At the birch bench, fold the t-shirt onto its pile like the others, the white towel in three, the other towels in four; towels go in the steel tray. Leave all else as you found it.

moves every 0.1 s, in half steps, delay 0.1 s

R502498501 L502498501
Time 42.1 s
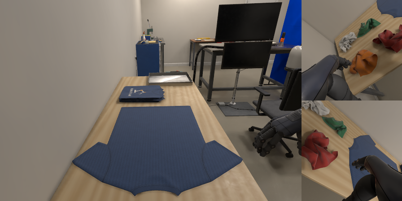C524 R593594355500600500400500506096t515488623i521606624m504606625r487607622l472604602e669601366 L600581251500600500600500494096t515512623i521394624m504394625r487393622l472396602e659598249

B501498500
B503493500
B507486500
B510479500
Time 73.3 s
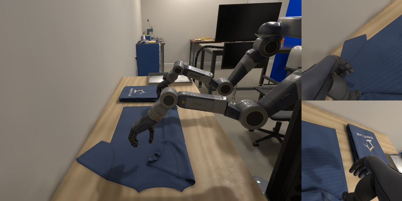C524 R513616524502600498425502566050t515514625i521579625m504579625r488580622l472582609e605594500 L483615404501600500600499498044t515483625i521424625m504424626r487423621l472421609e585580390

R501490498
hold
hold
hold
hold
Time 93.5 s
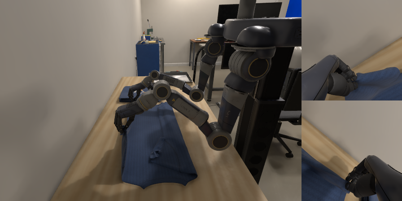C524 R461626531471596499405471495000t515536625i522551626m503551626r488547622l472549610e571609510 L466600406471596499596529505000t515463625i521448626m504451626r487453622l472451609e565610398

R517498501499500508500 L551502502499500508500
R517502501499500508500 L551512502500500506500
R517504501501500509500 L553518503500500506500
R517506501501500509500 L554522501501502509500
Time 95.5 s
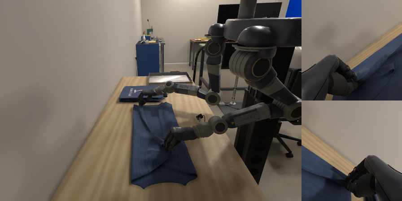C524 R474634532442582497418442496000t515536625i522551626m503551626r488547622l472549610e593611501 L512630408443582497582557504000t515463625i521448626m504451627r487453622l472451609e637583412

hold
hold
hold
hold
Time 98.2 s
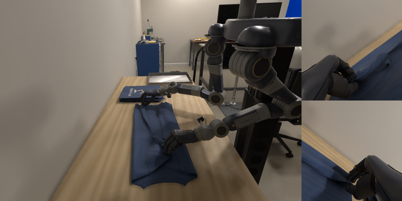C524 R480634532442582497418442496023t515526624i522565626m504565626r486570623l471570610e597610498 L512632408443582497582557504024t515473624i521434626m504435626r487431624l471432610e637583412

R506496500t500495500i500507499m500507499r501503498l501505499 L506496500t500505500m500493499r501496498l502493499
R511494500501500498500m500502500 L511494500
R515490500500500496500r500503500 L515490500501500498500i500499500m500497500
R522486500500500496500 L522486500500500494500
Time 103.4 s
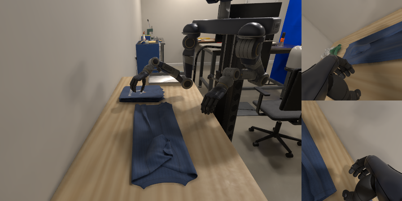C524 R470611539479597484424474441043t515518624i521576625m504576625r487576622l472578609e562611576 L568611456480597484576526560042t515482624i521425625m504424625r488424622l473422609e664588516

Re498498521
Re498498521
Re497498523
Re496496524
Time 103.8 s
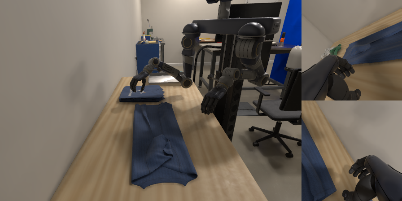C524 R470611538479597484424474440043t515518624i521576625m504576625r487576622l472578609e561610580 L568611456480597484576526560042t515482624i521425625m504424625r488424622l473422609e664588516

Re495496528
Re494494534
Re494492541
Re491488548
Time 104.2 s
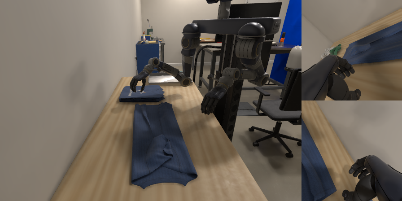C524 R470611538479597484424474440043t515518624i521576625m504576625r487576622l472578609e560609588 L568611456480597484576526560042t515482624i521425625m504424625r488424622l473422609e664588516

Re487484557
Re483478567
Re480470574
Re477462577
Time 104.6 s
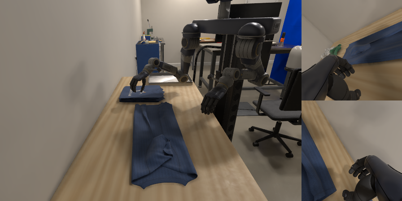C524 R470611538479597484424474440043t515518624i521576625m504576625r487576622l472578609e556604602 L568611456480597484576526560042t515482624i521425625m504424625r488424622l473422609e664588516

Re473454575
Re469448574
Re466444571
Re465438563
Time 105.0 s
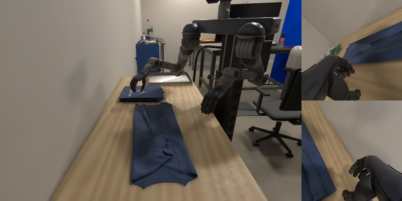C524 R470611539480597484424474441043t515518624i521576625m504576625r487576622l472578609e549593618 L568611456480597484576526560042t515482624i521425625m504424625r488424622l473422609e664588516

Re464434556
Re473448539
hold
hold
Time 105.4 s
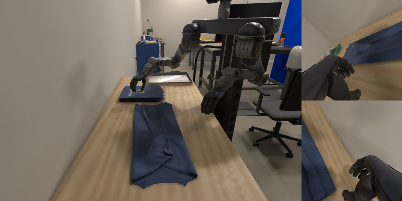C524 R470611539480597484424474440043t515518624i521576625m504576625r487576622l472578609e544583626 L568611456480597484576526560042t515482624i521425625m504424625r488424622l473422609e664588516

hold
Le504504491
Le515506469
Le523508449
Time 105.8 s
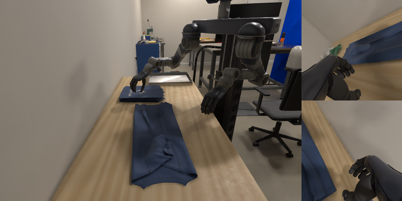C524 R470611539480597484424474441043t515518624i521576625m504576625r487576622l472578609e544583626 L568611456480597484576526560042t515482624i521425625m504424625r488424622l473422609e666588513

Le525508441
Le523506440
Le520504441
Le518502440
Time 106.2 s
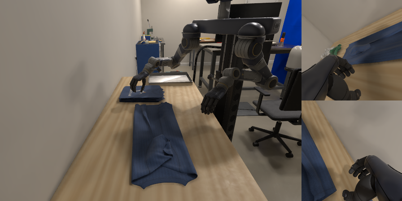C524 R470611538480597484424474440043t515518624i521576625m504576625r487576622l472578609e544583626 L568611456480597484576526560042t515482624i521425625m504424625r488424622l473422609e671590501

Le515500437
Le513500436
R502500501 Le509498437
Le507496436
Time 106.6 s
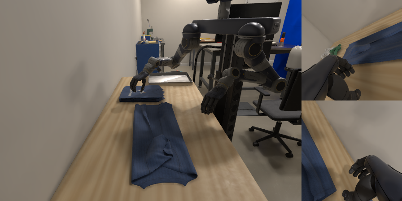C524 R470611538480597484424474440043t515518624i521576625m504576625r487576622l472578609e544583626 L568611456480597484576526560042t515482624i521425625m504424625r488424622l473422609e674589487

Le505494435
Le502492434
Le498490432
Le496488431
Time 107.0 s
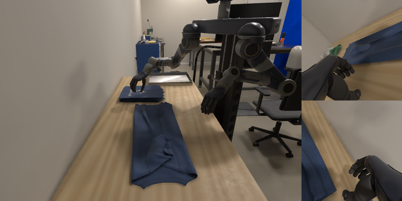C524 R470611539480597484424474440043t515518624i521576625m504576625r487576622l472578609e544583626 L568611456480597484576526560042t515482624i521425625m504424625r488424622l473422609e675588472

Le492486432
Le488486430
Le484484428
Rt500497500i500503500m500503500r500503500l500503500 L498498504t500503500i500497500m500497500r500497500l500497500e475488431
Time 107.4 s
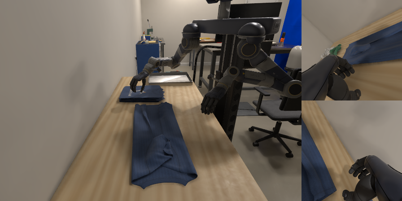C524 R470611538480597484424474440043t515518624i521576625m504576625r487576622l472578609e544583626 L568611456480597484576526560042t515482624i521425625m504424625r488424622l473422609e673584457

R502500496503490499500 L484500528503492499500e429536451
R501502492505478498500 L467504558505480498500e380592498
R498502490508472497500 L458504576506476496500e360612555
R497502492508470497500 L456504581507474494500e368598593
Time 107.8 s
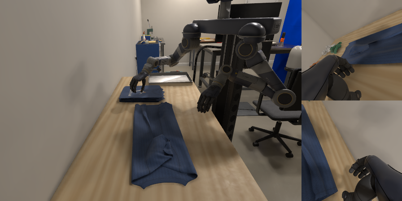C524 R470612537483597485432478430048t515515624i521578625m504578625r487579622l472580609e538577629 L562612466483597485569523569048t515484624i521422625m504422625r488421622l473419609e651599455

R499502491506470496500 L456504581507474494500
R502502490506472496500 L457502582508476497500
R500502489508472497500 L458502580508476497500
R501502487508470497500 L457502577508476497500
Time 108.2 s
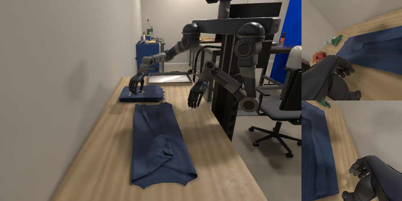C524 R470612535489599488449484415048t515515624i521579625m504578625r487579622l472580609e529567630 L552612484489599488555517582048t515484624i521422625m504422625r488421622l473419609e628610478

R501502487508470497500 L456502575508476497500
R501502487507472499500e466478488 L454502574508476497500e439490605
R503502488507472499500 L456502575508474497500e454478615
R502500490506470496500 L461504579509476495500e462468612
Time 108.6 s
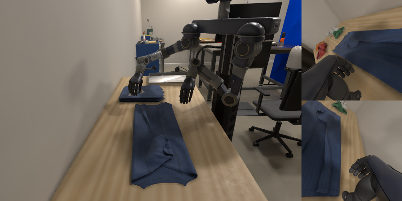C524 R470613532493599491469490405048t515515624i521579625m504578625r487579622l472580609e521562627 L541613501494599491538510592048t515484624i521422625m504422625r488421622l473419609e613608501

R500500489506470496500 L460504576508476497500e460460601
R501502487508470497500 L458504576508476497500e459454589
R502502486508472497500 L456504575508476497500e456446581
R502504486508472497500 L457504573507474499500e453442571
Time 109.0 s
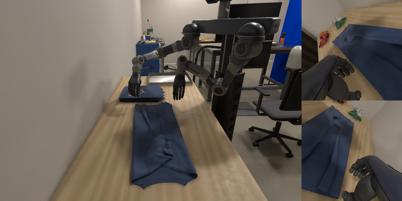C524 R470614530498600496491496401048t515515624i521579625m504578625r487579622l472580609e514561621 L531614518498600496520504598048t515484624i521422625m504422625r488421622l473419609e604598521

R502514490507474499500 L464514565507478499500
R501528492505478498500 L471528553505482498500
R502548494503486497500 L482548534504488500500
R504564495 L493564517
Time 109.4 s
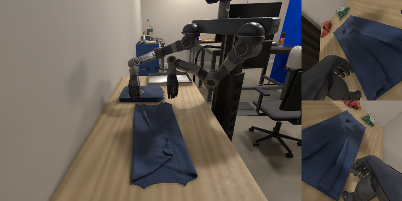C524 R469621528500600500507500400048t515515624i521579625m504578625r487579622l472580609e511563615 L524621530500600499506501600048t515484624i521422625m504422625r488421622l473419609e597590529

R503550497 L500550504
R503518499501500503500 L502520501
hold
hold
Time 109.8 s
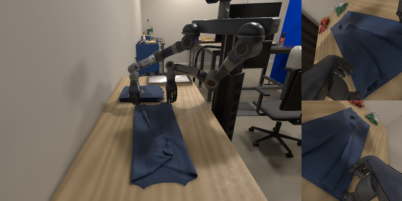C524 R470627528500600500508500400048t515515624i521579625m504578625r487579622l472580609e511567614 L524627531500600500506500600048t515484624i521422625m504422625r488421622l473419609e597591528

R502498501
L503498499
hold
L503498497
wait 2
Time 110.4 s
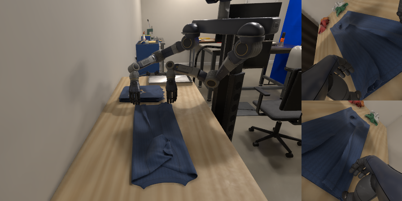C524 R469627528500600500508500400048t515515624i521579625m504578625r487579622l472580609e511567614 L524627530500600500506500600048t515484624i521422625m504422625r488421622l473419609e597591528

R503514499e497500497 L503516499
R503532497 L502532496
R502538496 L502540494
R504536495498500499500 L503536497
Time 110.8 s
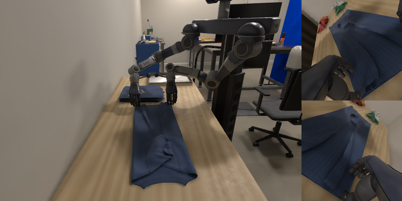C524 R469633528500600500508500400048t515515624i521579625m504578625r487579622l472580609e512569613 L524633530500600500506500600048t515484624i521422625m504422625r488421622l473419609e598592527

R503522497 L503522499500500500500
R503506499500500500500
hold
hold
hold
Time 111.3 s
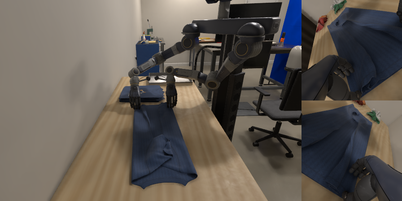C524 R470636528500600500508500400048t515515624i521579625m504578625r487579622l472580609e512570612 L524636530500600500506500600048t515484624i521422625m504422625r488421622l473419609e598593526

R503500499 L503500499
L503502499
R503502499
R503502499 L503502499
R503502499 L503504499
R502502501 L503504499
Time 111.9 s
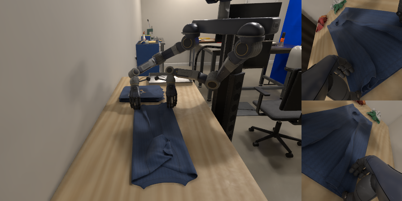C524 R470637528500600500508500400048t515515624i521579625m504578625r487579622l472580609e512571612 L524637530500600500506500600048t515484624i521422625m504422625r488421622l473419609e598593526

L503504499
R503502499 L503506499
hold
hold
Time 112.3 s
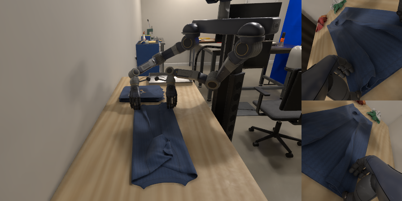C524 R470637528500600500508500400048t515515624i521579625m504578625r487579622l472580609e512571611 L524637530500600500506500600048t515485624i521422625m504422625r488421622l473419609e598593526

L503502499501500498500
Rt500505500i499496500m500496500r500496500l500495500 Lt500495500i500504500m500504500r500504500l500505500
R503502499t500506500i500495500m500495500r500495500 L503504497t500494500i500505500m500505500r500505500l500506500
R503502497m500495500r500495500l501495500 L502504496m500505500r500505500
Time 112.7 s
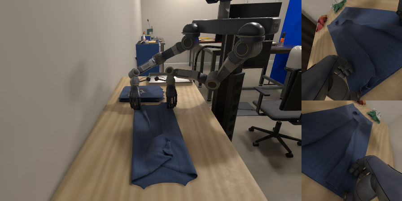C524 R470637528500600500508500400045t515516624i521577625m504577625r487577622l472578609e512571611 L524637530500600500506500600045t515483624i521423625m504423625r488423622l473422609e598593526

R502502494t500505500i500496500m500495500r500495500l501495500 L502506496t500495500i500505500m500505500r500505500l500505500
R502504494t500504500i500496500m500495500r500495500l500495500 L502504494t500496500i500505500m500505500r500505500l500505500
R502504494t500504500i500496500m500495500r500495500l500495500 L502504494t500496500i500505500m500505500r500505500l500505500
R502504494t500505500i500496500m500495500r500495500l500495500 L502506494t500496500i500505500m500505500r500505500l500505500
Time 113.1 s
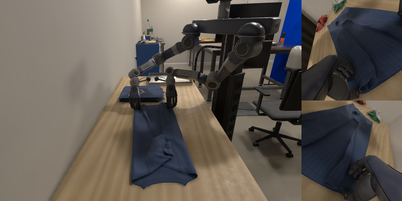C524 R470637527500600500508500400037t515520624i521572625m504571625r487570622l472572609e512571611 L524637528500600500506500600034t515477624i521427625m504430625r488429622l473428609e598593525

R502504494i500496500m500495500r500495500l500495500 L502506494t500496500i500505500m500505500r500505500l500505500
R503504493t500505500i500496500m500495500r500495500l500495500 L502504494t500495500i500505500m500505500r500505500l500505500
Rt500506500i500496500m500495500r500495500l500495500 Lt500495500i500505500m500505500r500505500l500505500
R502504494t500506500i500496500m500495500r500494500l500495500 L502504494t500495500i500505500m500505500r500505500l500505500
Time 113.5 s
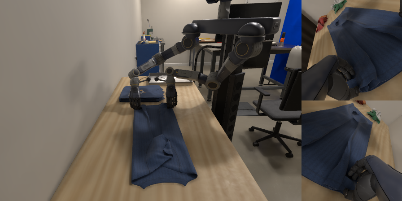C524 R470637525500600500508500400029t515522625i521567625m504565625r487564622l472566609e511571610 L524637527500600500506500600025t515473625i521431625m504435625r488435622l472434609e598594525

R502504494t500507500i500496500m500495500r500494500l500495500 L502504494t500495500i500506500m500505500r500505500l500505500
R502506494t500507499i500496500m500494499r500494500l500495500 L502504494t500495500i500506500m500506500r500505500l500505500
R504506495t501508499i500496500m500494499r500494500l500495500 L502504494t500494500i500506500m500506500r500505500l500505500
R504504495i500495500m500494499r500494500l500495500 Lt500494500i500506500m500506500r500505500l500505500
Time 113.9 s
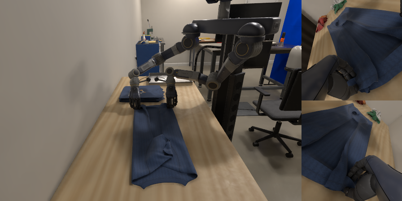C524 R470637524500600500508500400019t514527625i521563625m504560625r487557622l472559609e511571609 L524637526500600500506500600014t515468625i521437626m504441626r488442622l472440609e598594524

R503504493t501506500i500495500m500495500r500494500l500495500 L502504496t500494500i500506500m500506500r500505500l500505500
Rt501506500i500495500m500496500r500494500l500495500 L502506494t500493499i500507499m500506499r500505500l500505500
R504506495t500502500i500495500m500495500r500494500l500495500 L504506495t500493499i500507499m500507499r500505500l500505500
R504506495i500494500m500495500l501495500 L503504497t500492499i500507499m500507499r500505500l500505500
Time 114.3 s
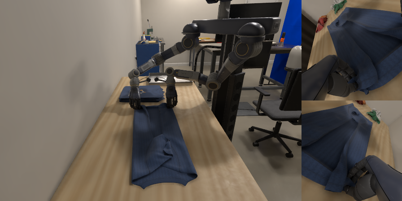C524 R470637523500600500508500400011t515530625i521558626m504555626r487550622l472553609e510571609 L524637525500600500506500600005t515464625i521443626m504446626r488448622l472447609e598594524

R503504497i500493500m500494500 Lt500497499m500507499r500505500
Ri500493499m500494499 Li500507500m500502499
R503504499i500492498m500494499 L503506499i500507499l501501500
Rt500509498i499495498m500498498 Li500507499
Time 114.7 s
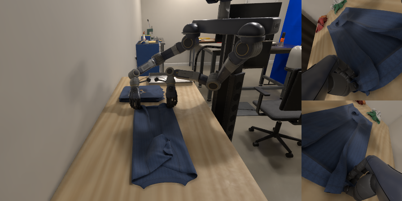C524 R470637523500600500508500400008t515528625i522552626m504550626r487547622l473549609e510571609 L524637525500600500506500600003t515465626i521446626m503449627r488453622l472451609e598594524

Rt501514497i499495498m500498498 Lt501491498i500503499m501504499
Rt501517496i499494498m500497498 Lt501486496i500504498m501506498
Lt501484495i499506497
Lt501484495m500506497
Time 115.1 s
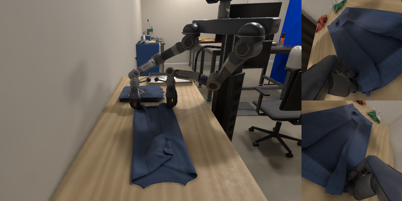C524 R470637523500600500508500400003t515532625i521551626m504550626r487547622l473549609e510571609 L524637525500600500506500600002t515465625i521447626m504449627r488453622l473451609e598594524

R503502499t501514496i499493497
Rm501495498
R503498499 L505500498
R505478489 L506480490500498500500
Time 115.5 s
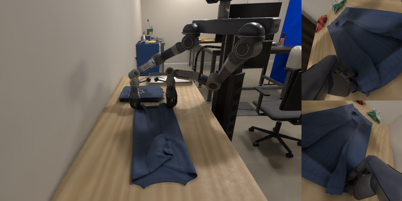C524 R470637523500600500508500400003t515533625i521551626m504550626r487547622l473549609e510571609 L523637525500600500506500600001t515464625i520447626m503449626r488453622l473451609e598595524

R505456478 L508458480500496500500
R505444472 L506444474500494500500
R506444470e478470491 L508442471
R504444469 L506444470
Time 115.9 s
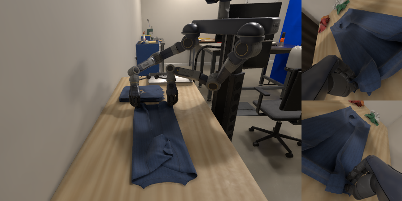C524 R470628518500600500508500400003t515533625i521551626m504550626r487547622l473549609e507566607 L524628521501600500503500600001t515464625i520447626m503449626r488453622l473451609e598595524

R505446467 L505448467
R503448467 L503448467e493494506
R503448467 L503448467e499486519
R504446465 L506448466e500480526
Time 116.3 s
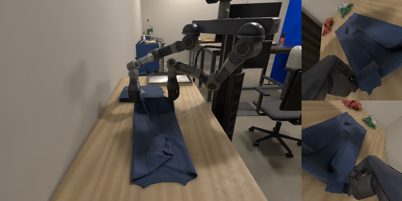C524 R471616511500600500508500400003t515533625i521551626m504550626r487547622l473549609e502560604 L525616513501600500503500600001t515464625i520447626m503449626r488453622l473451609e597593525

R504448465 L506450466e500476530
R503452460 L505452461e496478524
R503456456 L504456458e493478521
R504458454 L504460454e490478518
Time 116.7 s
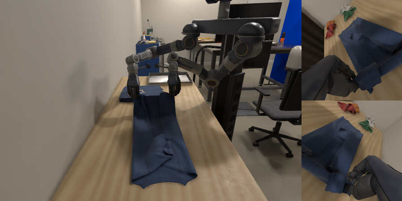C524 R471606503500600500508500400003t515533625i521551626m504550626r487547622l473549609e497554598 L526606505501600500503500600001t515464625i520447626m503449626r488453622l473451609e597589530

R505460452 L503462451e490478518
R505460452 L504462450e487476516
R505462450 L505462450e482480512
R504462450 L505462450499498502500e481476514
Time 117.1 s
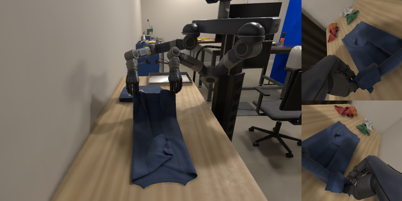C524 R471597493500600500508500400003t515533625i521551626m504550626r487547622l473549609e493549589 L526597495501600500503500600001t515464625i520447626m503449626r488453622l473451609e594584534

R504464454 L504464454e481474514
R505478472 L503478473
R504492491 L504494491
hold
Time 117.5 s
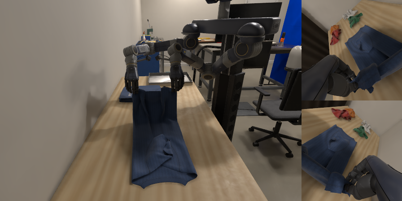C524 R472591485501600500508500400003t515533625i521551626m504550626r487547622l473549609e492546583 L526592487500600500502500600001t515464625i520447626m503449626r488453622l473451609e591580536

hold
hold
hold
R503500497
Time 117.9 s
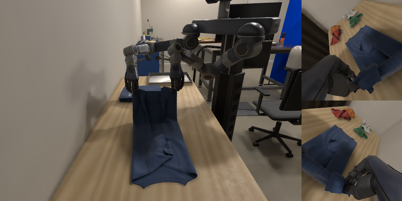C524 R472591485500600500508500400003t515533625i521551626m504550626r487547622l473549609e492546583 L526592487500600500502500600001t515464625i520447626m503449626r488453622l473451609e591581536

hold
hold
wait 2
B501503500
B506510500
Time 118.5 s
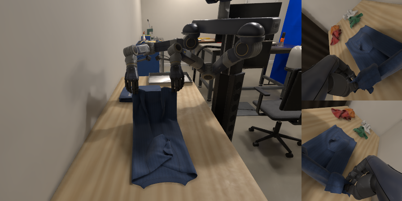C524 R472591485500600500508500400003t515533625i521551626m504550626r487547622l473549609e492546583 L526592487500600500502500600001t515464625i520447626m503449626r488453622l473451609e592581535

B512521500
R504500491 B517531500
B522541500
B526548500
